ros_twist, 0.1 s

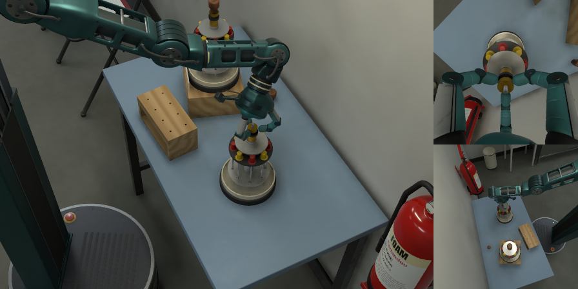R 577 44 245, 0 0 -100, 57 83 0, 30, tips 0 -24 136, 19 11 135, -20 12 135. Base. Camera 505 -996 1503, -1 62 -79, 100 4 1

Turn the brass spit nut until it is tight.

twist: {linear: {x: 0.002, y: -0.003, z: 0.004}, angular: {x: 0.00, y: 0.00, z: 1.82}}
gripper: {position: 0.030}
thumb: {thumb_x: 0.000, thumb_y: 0.000, thumb_z: 0.000}
index: {index_x: 0.012, index_y: 0.013, index_z: 0.011}
middle: {middle_x: 0.000, middle_y: 0.000, middle_z: 0.000}
cmd_vel: {linear: {x: 0.000, y: 0.000}, angular: {z: 0.00}}
